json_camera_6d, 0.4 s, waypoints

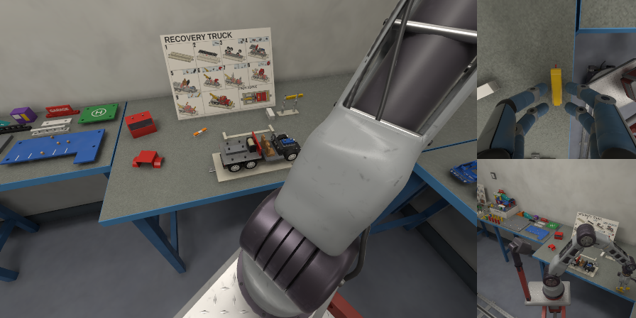R 455 -55 625, 0 68 73, 26 71 -66, 26, tips 18 -21 147, 18 21 147, -18 21 147, -18 -21 147. Base. Camera 1271, 0 -68 -73
{"arm": {"position": [0.455, -0.055, 0.625], "rotation": [0.965, -0.194, 0.179, 0.264, 0.706, -0.658], "gripper": 0.026, "thumb": [0.018, -0.021, 0.147], "index": [0.018, 0.021, 0.147], "middle": [-0.018, 0.021, 0.147], "ring": [-0.018, -0.021, 0.147]}, "base": [0.000, 0.000, 0.000]}

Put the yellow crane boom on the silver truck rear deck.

{"arm": {"position": [0.455, -0.034, 0.648], "rotation": [0.965, -0.195, 0.179, 0.264, 0.706, -0.657], "gripper": 0.026, "thumb": [0.018, -0.021, 0.147], "index": [0.018, 0.021, 0.147], "middle": [-0.018, 0.021, 0.147], "ring": [-0.018, -0.022, 0.147]}, "base": [0.000, 0.000, 0.000]}
